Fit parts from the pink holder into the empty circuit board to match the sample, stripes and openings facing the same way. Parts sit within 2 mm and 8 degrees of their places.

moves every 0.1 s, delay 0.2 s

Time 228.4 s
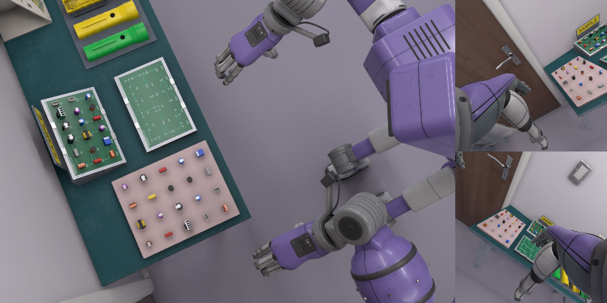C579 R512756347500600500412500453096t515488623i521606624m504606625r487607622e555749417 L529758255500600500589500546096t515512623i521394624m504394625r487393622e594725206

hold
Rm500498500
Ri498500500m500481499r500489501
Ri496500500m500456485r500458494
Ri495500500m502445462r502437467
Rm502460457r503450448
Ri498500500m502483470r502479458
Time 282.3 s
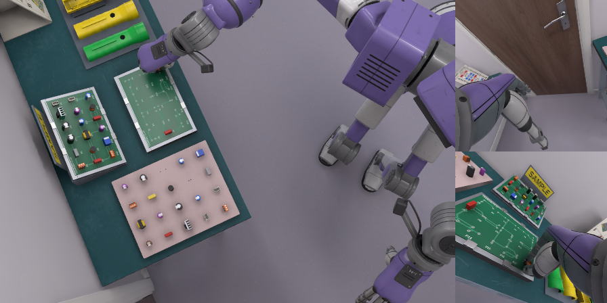C579 R456808365490598515405495469005t515529625i516554626m506544574r490541566e539762418 L574758239500600500553500585096t515512623i521394624m504394625r487393622e654726230

R500490500
R500488500e498494500
R500486500e498494500
R500488499
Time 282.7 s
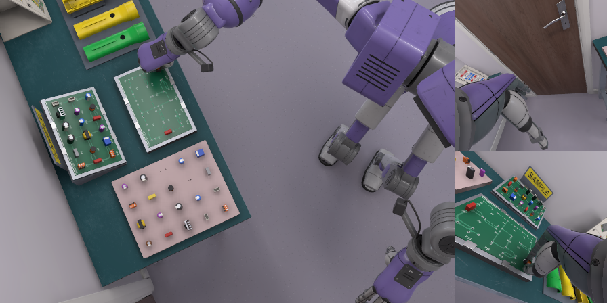C579 R456805365490598515405495469003t515531625i516555626m506544570r490541563e539761418 L574758239500600500553500585096t515512623i521394624m504394625r487393622e654726230

R500490499
R500494500
hold
hold
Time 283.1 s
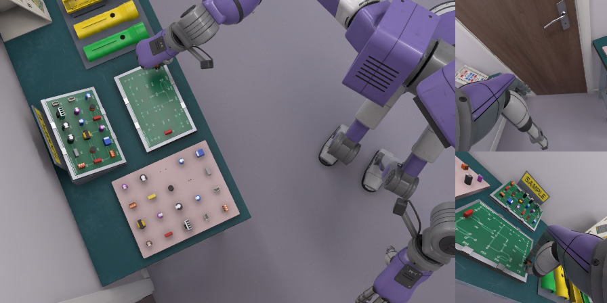C579 R456801365490598515405495469003t515531625i516555626m506544570r490541563e538761418 L574758239500600500553500585096t515512623i521394624m504394625r487393622e654726230

hold
R500497500
R500493499
R501487497
R505484492
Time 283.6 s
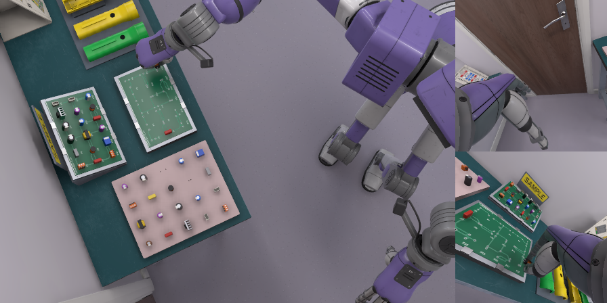C579 R456800366490598515405495469003t515531625i516555626m506544570r490541563e538760418 L574758239500600500553500585096t515512623i521394624m504394625r487393622e654726230

R514488476500499499500
R523495459500498499500
R530499447500498500500
R533500442499498500500
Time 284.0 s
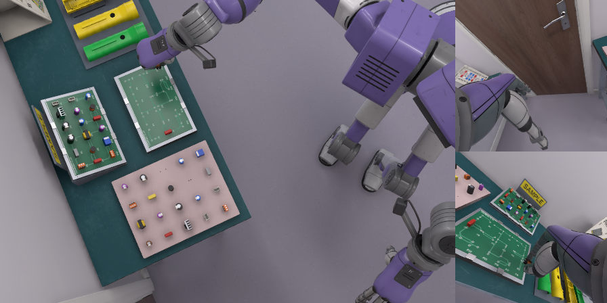C579 R459795361490598515405496468003t515531625i516555626m506544570r490541563e537760417 L574758239500600500553500585096t515512623i521394624m504394625r487393622e654726230

R534500440499498499500e473484478
R534500440499497499500
R535500440500497499500
R534500441500497500500
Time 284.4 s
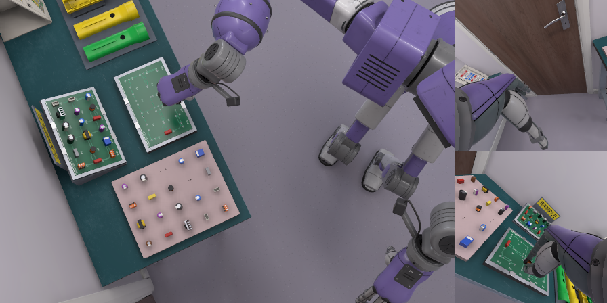C579 R472794337490599514406495466003t515531625i516555626m506544570r490541563e527756409 L574758239500600500553500585096t515512623i521394624m504394625r487393622e654726230

R534500441499497500500
R534500441499497499500
R534500441499498499500
R532501444499498499500
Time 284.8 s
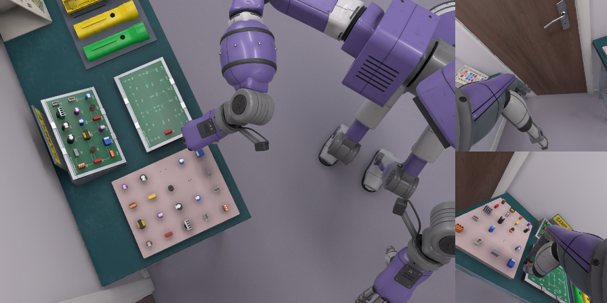C579 R486795312489599513408495461003t515531625i516555626m506544570r490541563e514747391 L574758239500600500553500585096t515512623i521394624m504394625r487393622e654726230

R527506454e489488447
R518512469500498500500
R509524485
R503531495
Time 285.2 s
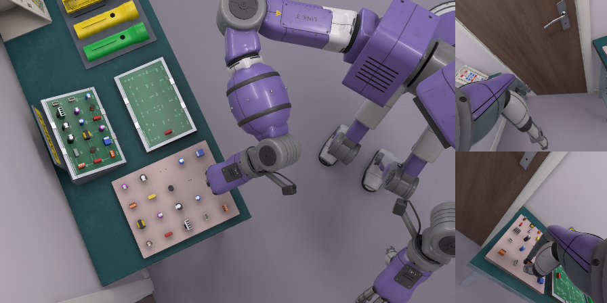C579 R499796289490599512409496459003t515531625i516555626m506544570r490541563e506738366 L574758239500600500553500585096t515512623i521394624m504394625r487393622e654726230

R500527500
R500516500
R500510500
R500508500
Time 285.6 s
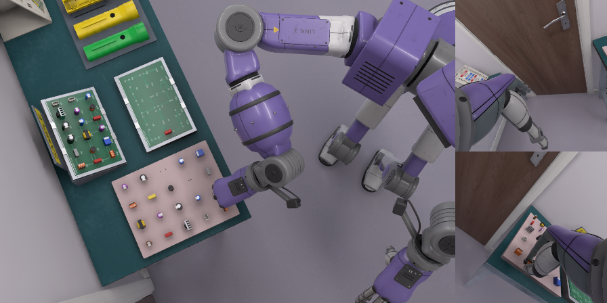C579 R502806285490599512409496458003t515531625i516555626m506544570r490541563e505741359 L574758239500600500553500585096t515512623i521394624m504394625r487393622e654726230

R500506500
R500503500
hold
hold
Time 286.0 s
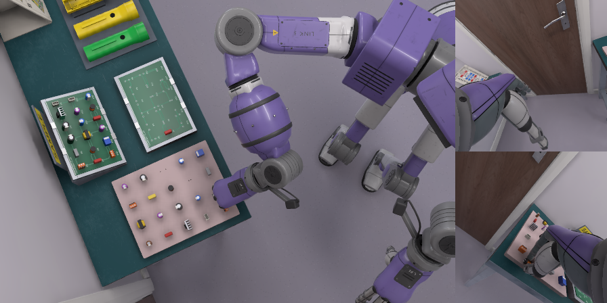C579 R502810285490599512409496458003t515531625i516555626m506544570r490541563e505742359 L574758239500600500553500585096t515512623i521394624m504394625r487393622e654726230

Rt500502499i500498499r500500499
Rt500501500i500499500r500500501
Rt500499500i500501500r500500501
Rt500498500i500502500r500500501
Rt500498500i500503500
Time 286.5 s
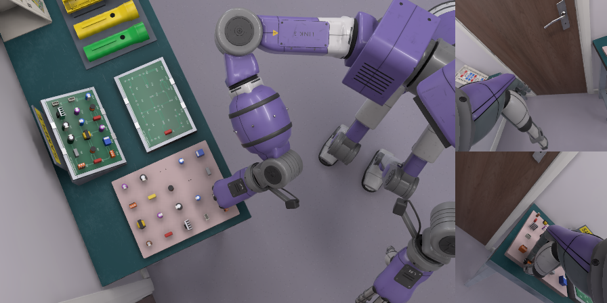C579 R502810285490599512409496458004t515531625i516556626m506544570r490540562e505742359 L574758239500600500553500585096t515512623i521394624m504394625r487393622e654726230

Rt500497500r500500499
Rt500494500i499509500m500500502r500500501
Rt500497500r500500502
Rt500500499m500500502
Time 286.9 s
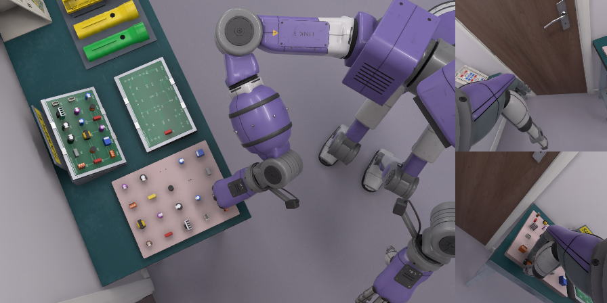C579 R502810285490599512409496458008t515529625i516558626m506544570r490541563e505742359 L574758239500600500553500585096t515512623i521394624m504394625r487393622e654726230

Rm500500502r500500502
Rm500500502
hold
hold
hold
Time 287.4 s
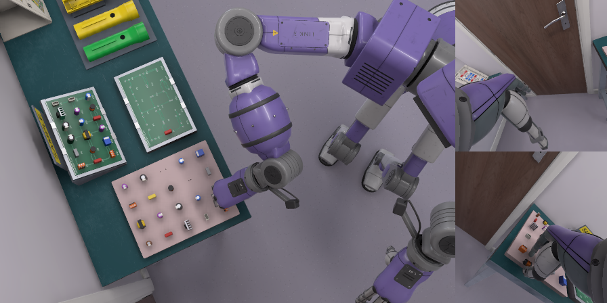C579 R502810285490599512409496458013t515527624i515567626m506544574r490540566e505742359 L574758239500600500553500585096t515512623i521394624m504394625r487393622e654726230

R500499500
R500497500
R500494500499500500500
R500491500498500499500
R499489501497500498500
R499488501495500498500
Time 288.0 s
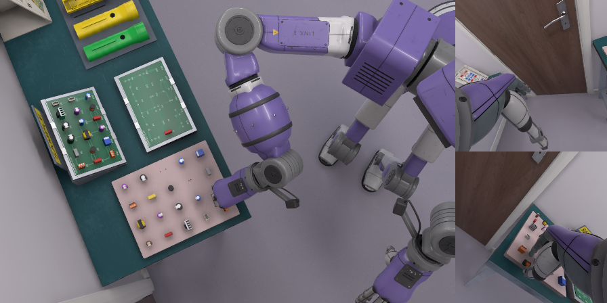C579 R502809285490599511409495458013t515527624i515567626m506544574r490540566e505741359 L574758239500600500553500585096t515512623i521394624m504394625r487393622e654726230

R500489501493500497500
R500492501493500496500
R499496501494500497500
R499499501496500498500
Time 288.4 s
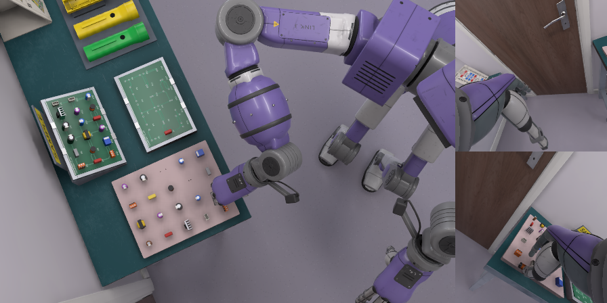C579 R501804285493600505409495458013t515527624i515567626m506544574r490540566e506741364 L574758239500600500553500585096t515512623i521394624m504394625r487393622e654726230

hold
hold
hold
hold
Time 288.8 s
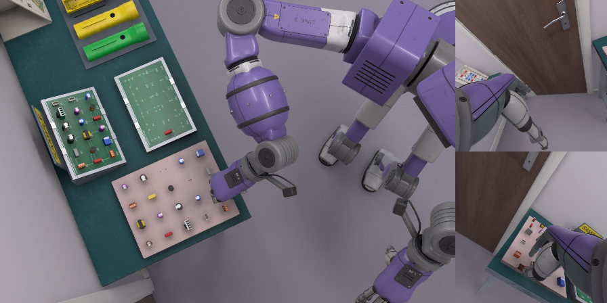C579 R501803285496600498409496458013t515527624i515567626m506544574r490540566e506741368 L574758239500600500553500585096t515512623i521394624m504394625r487393622e654726230

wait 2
R500500500498500500500i500498499
R500500501496499499500t500503500i500495499m500500499r500500499
R500500503492499497500t501501500i500498500m500500501r500499500
R500500504488500495500t501502500i500499500m499500500r500499500
R500500504486500494500t500502500i500498500m500500498r500500498
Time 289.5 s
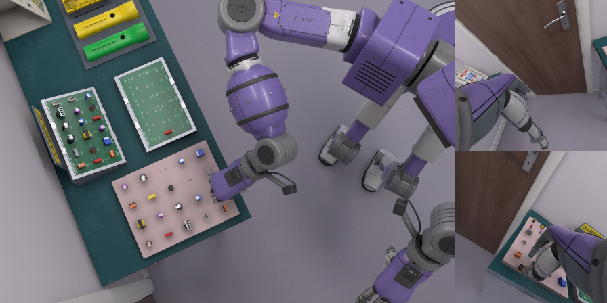C579 R501803285497600495409495458011t515528624i515564625m506544573r490540565e506742370 L574758239500600500553500585096t515512623i521394624m504394625r487393622e654726230

R499501504485499494500t500501500i500499500m500500501r500501500
R499501504484499494500t500502500i500497500m500500499r500501499
R500501504484499495500t500499500i500502500m500500501r500500502
R500501503484499495500m500500501
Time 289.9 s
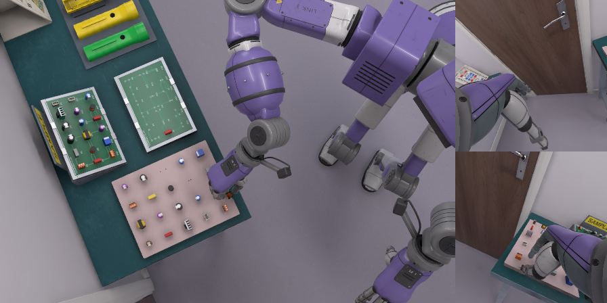C579 R502803286505596474409494458008t515530624i516562625m506543573r490540565e509745381 L574758239500600500553500585096t515512623i521394624m504394625r487393622e654726230

R499501503485499494500
R499501504485499494500i499501500
R499502504484499494500
R499502503484499495500
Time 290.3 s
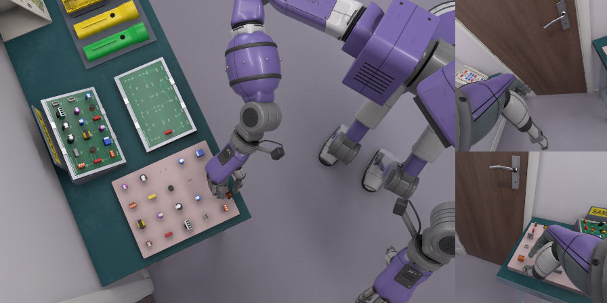C579 R502803286513588454409492459010t515529624i516564625m506544574r490540566e514749392 L574758239500600500553500585096t515512623i521394624m504394625r487393622e654726230

R500504503485499495500
R500506502488499496500
R500509502492500497500
R500508501496500498500
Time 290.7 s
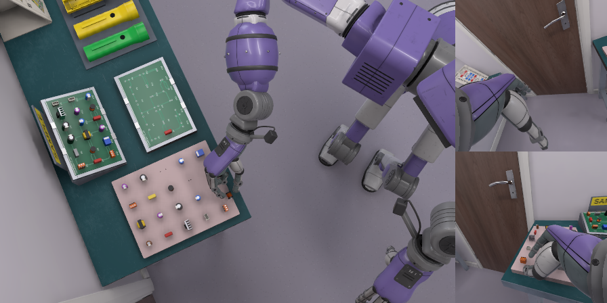C579 R502804287520574436409489459010t515529624i515564625m506544575r490540566e519751400 L574758239500600500553500585096t515512623i521394624m504394625r487393622e654726230

R500506501
R500506500
R500509500
R500510500
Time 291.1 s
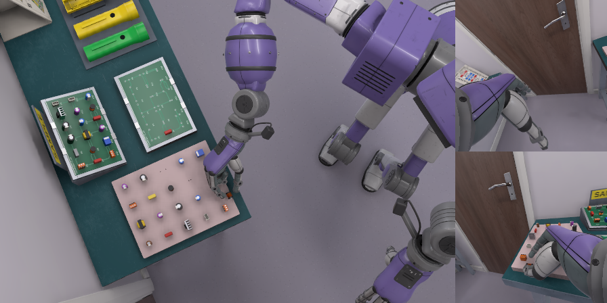C579 R502807287522570432409489460010t515529624i515564625m506544575r490540566e520752401 L574758239500600500553500585096t515512623i521394624m504394625r487393622e654726230

R500509500
R500506500
R500504500
hold
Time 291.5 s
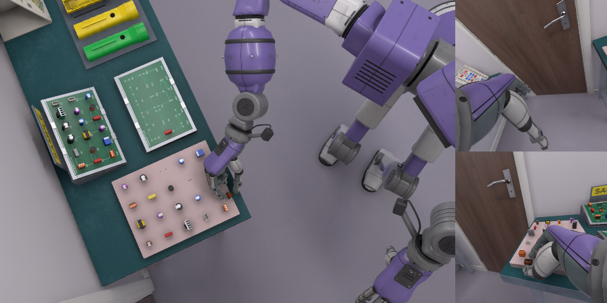C579 R502811287522570432409489460010t515529624i515564625m506544575r490540566e519753399 L574758239500600500553500585096t515512623i521394624m504394625r487393622e654726230

hold
hold
hold
Ri500501501
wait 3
R499501499t500502500i500497500
Rt500504501i500494500
Ri500494500
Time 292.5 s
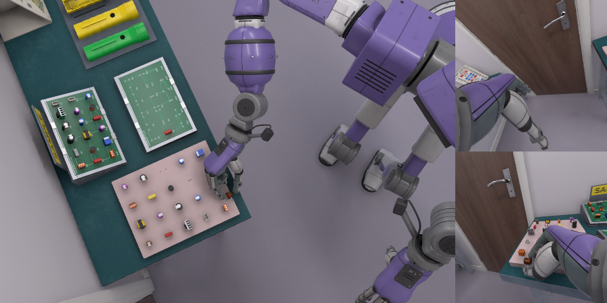C579 R502811287522570432409489460010t515529624i516564626m506544575r490540566e519753399 L574758239500600500553500585096t515512623i521394624m504394625r487393622e654726230

Rt500504500i501493499
Rt500506499i501492499
Rt500506499i500497499
Rt500503499i500495498m500500499r500500499
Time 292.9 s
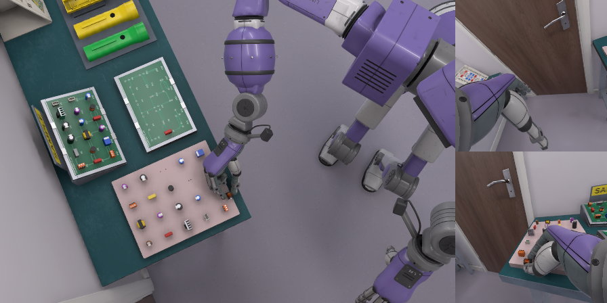C579 R502811287521570432409489460004t515533625i516560626m506544575r490540566e518753399 L574758239500600500553500585096t515512623i521394624m504394625r487393622e654726230

Rt500503499i501494498m500500498r500500498
Rm500500497r500500497
Rm500500497r500500497
Rm500500497
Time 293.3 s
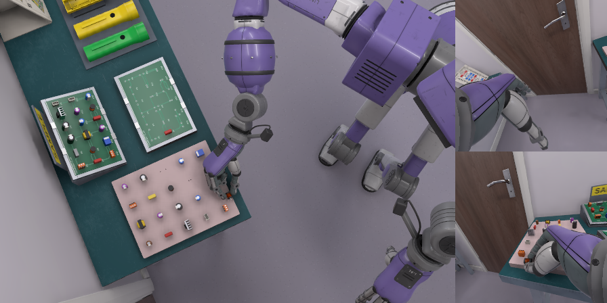C579 R502811287521570432409489460002t515535624i516559626m506544573r490540564e518753399 L574758239500600500553500585096t515512623i521394624m504394625r487393622e654726230

hold
hold
R501500500
R501498500m500500499r500501499
R500494499
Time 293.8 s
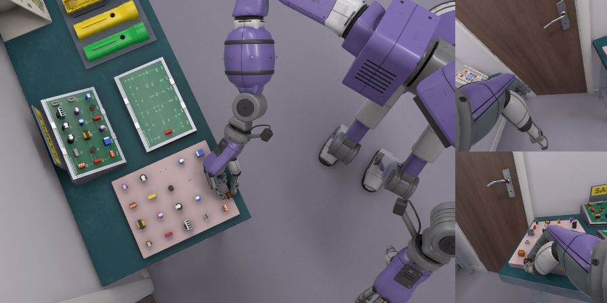C579 R502811287521570432409489460002t515535624i516559626m506544570r490540563e518753399 L574758239500600500553500585096t515512623i521394624m504394625r487393622e654726230

R500490499
R500488500
R500487500e502497505
R500489500e501496502
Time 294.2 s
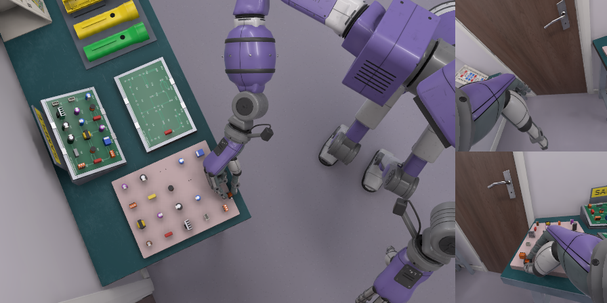C579 R502808287522570432409489460002t515534625i516558626m506544569r490541562e519753400 L574758239500600500553500585096t515512623i521394624m504394625r487393622e654726230

R500492500
hold
hold
hold
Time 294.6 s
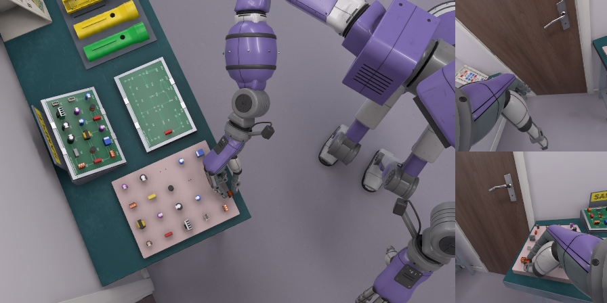C579 R502804287522570432409489460002t515534625i516558626m506544569r490541562e520751401 L574758239500600500553500585096t515512623i521394624m504394625r487393622e654726230

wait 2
R500495500
R500489500
R499481501
R498477502502500501500
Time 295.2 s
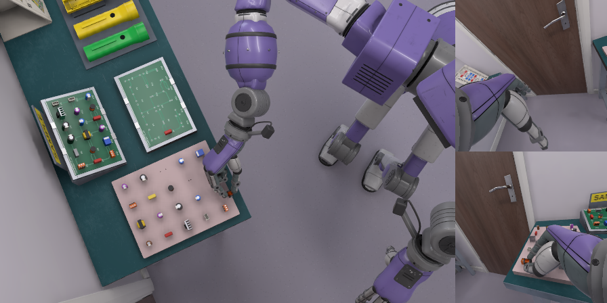C579 R502803287522570432409489460002t515534625i516558626m506544569r490541562e520751401 L574758239500600500553500585096t515512623i521394624m504394625r487393622e654726230

R494482505507499502500
R490491509511499504500
R487496512514499505500
R486498514515498506500
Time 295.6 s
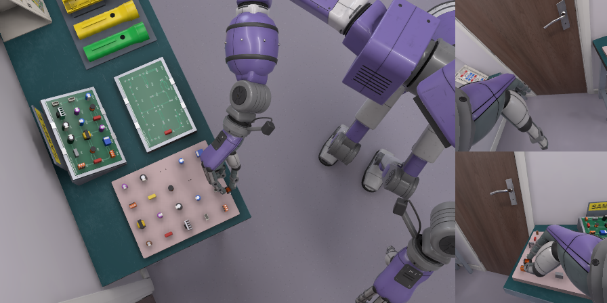C579 R500795289521575437410490459002t515534625i516558626m506544569r490541562e521750403 L574758239500600500553500585096t515512623i521394624m504394625r487393622e654726230

R486498514516498507500t501504499i500496499
R486498514516498507500
R486498514516498507500e496503495 Le500499500
R485499514516498507500
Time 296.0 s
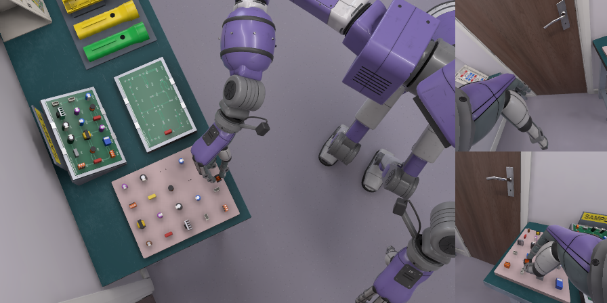C579 R494795295514588455411491455002t515534625i516558626m506544569r490541562e521749403 L574758239500600500553500585096t515512623i521394624m504394625r487393622e654726230

R485499514516498507500
R485500514516498507500
R485499514516498508500
R486500514516498508500
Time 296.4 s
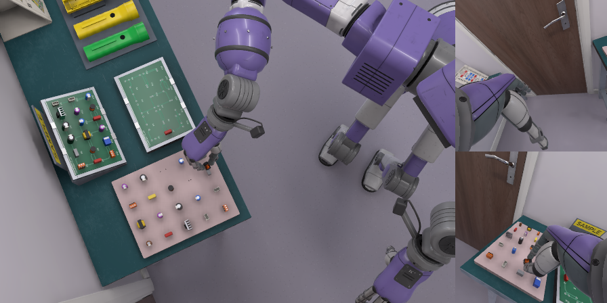C579 R488795302506597477414494450002t515534625i516558626m506544569r490541562e520749401 L574758239500600500553500585096t515512623i521394624m504394625r487393622e654725230

R486500513515498509500
R486500513515498509500
R486500514515498510500
R486500514515497510500
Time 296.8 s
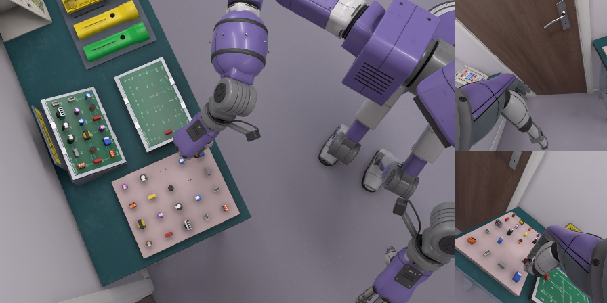C579 R481795309495600499416495446002t515534625i516558626m506544569r490541562e518748398 L574758239500600500553500585096t515512623i521394624m504394625r487393622e654725230

R486500515515497510500
R486501515514498510500
R486501514514498510500
R486501514514498511500
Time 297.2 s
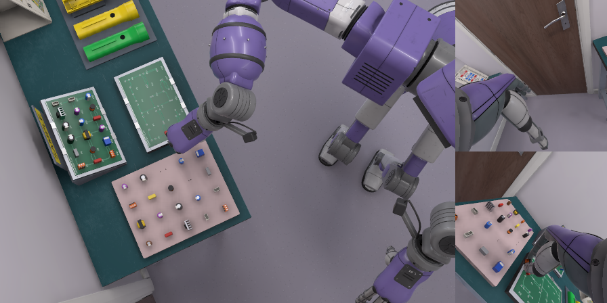C579 R475794316481596520418496442002t515534625i516558626m506544569r490541562e516748396 L574758239500600500553500585096t515512623i521394624m504394625r487393622e654725230

R487501514514498511500
R487502515514497511500
R486502515514497511500
R487503514513498510500
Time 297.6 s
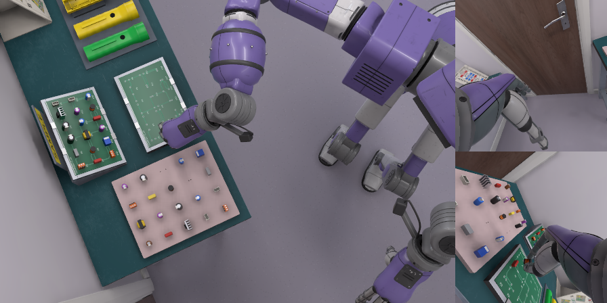C579 R467795324464584540422495438002t515534625i516558626m506544569r490541562e515748394 L574758239500600500553500585096t515512623i521394624m504394625r487393622e654725230

R489506512510498509500
R492511509507499507500
R496520505504499504500
R499526501
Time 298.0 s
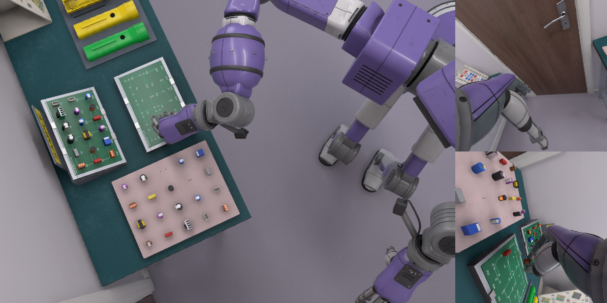C579 R463796329453573550424495435002t515534625i516558626m506544569r490541562e515748394 L574758239500600500553500585096t515512623i521394624m504394625r487393622e654725230

R500523500
R500514499
R500507500
hold
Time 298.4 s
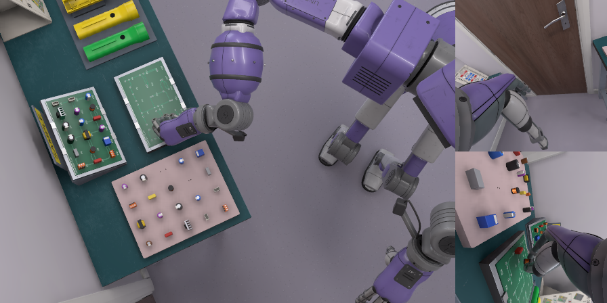C579 R462805330451571552424495435002t515534625i516558626m506544569r490541562e514749393 L574758239500600500553500585096t515512623i521394624m504394625r487393622e654725230

hold
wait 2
R500501501500497500500
R500503501500493500500
R501504501500494500500
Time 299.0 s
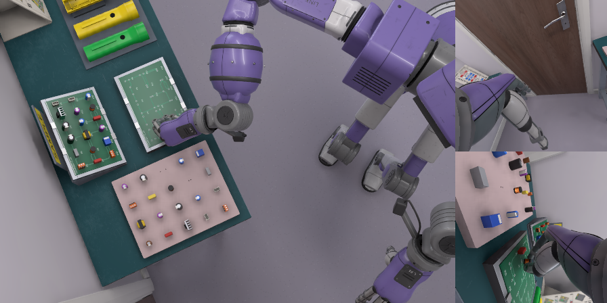C579 R462806330451571551424495435002t515534625i516558626m506544569r490541562e514749392 L574758239500600500553500585096t515512623i521394624m504394625r487393622e654725230

hold
R499501500
hold
R500500500
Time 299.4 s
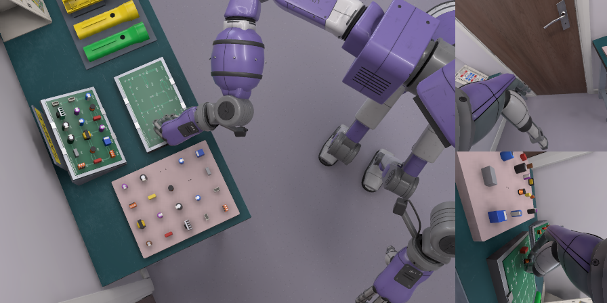C579 R462807330448571548429495430002t515534625i516558626m506544569r490541562e516749395 L574758239500600500553500585096t515512623i521394624m504394625r487393622e654725230

R501500501
R501501501
R500501500
Rt500505499
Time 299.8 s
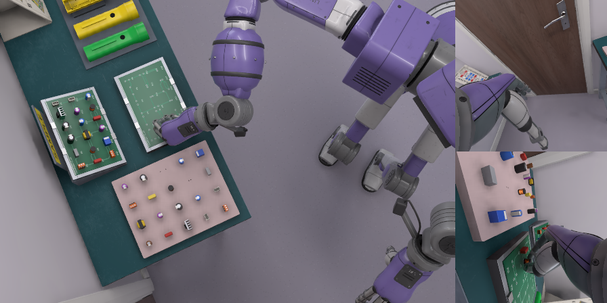C579 R462807330448571548429495430002t515534625i516558626m506544569r490541562e516749395 L574758239500600500553500585096t515512623i521394624m504394625r487393622e654725230

hold
hold
hold
hold
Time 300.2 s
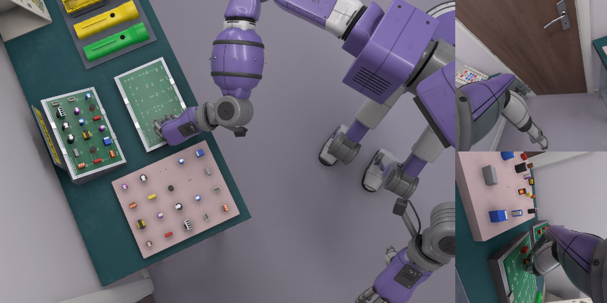C579 R462808330448571548429495430002t515534625i516558626m506544569r490541562e516749395 L574758239500600500553500585096t515512623i521394624m504394625r487393622e654725230

R500501500t500502499i501498499
R500502500t500499500i500499500
Ri500501500
Rt500499500i499502500
Rt500498500i499503500
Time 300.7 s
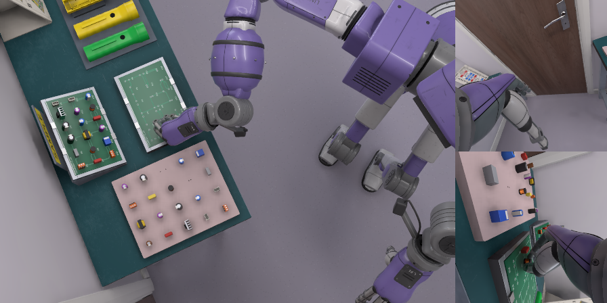C579 R462808330448571548429495430003t515533625i516559626m506544569r490541562e516749395 L574758239500600500553500585096t515512623i521394624m504394625r487393622e654725230

Rt500497500i499503500
R500499500t500496500i499505500m500500502r500500502
R500497500t500498500r500499503
R500493500i500502500m500500502r500499503
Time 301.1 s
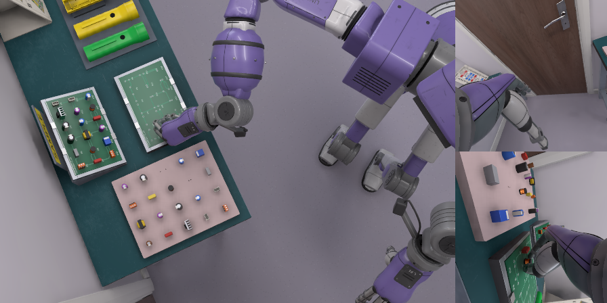C579 R462808330448571548429495430007t515531625i515561626m506544569r490541562e516749395 L574758239500600500553500585096t515512623i521394624m504394625r487393622e654725230

R500490500500500499500t500501500m500500502r500499502
R499487501497500497500i500500499m500500502
R498486502493500493500m500500502r500500501
R496485504487499486500
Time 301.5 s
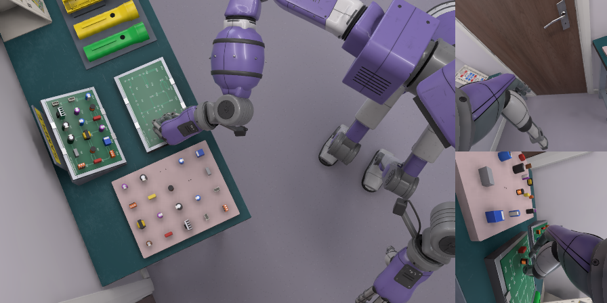C579 R462806330448571548429496430010t515529625i515564626m507544572r490540565e516749395 L574758239500600500553500585096t515512623i521394624m504394625r487393622e654725230

R494486506481499480500m500500501
R492488508477499478500
R492490508476499477500
R493493507478498479500
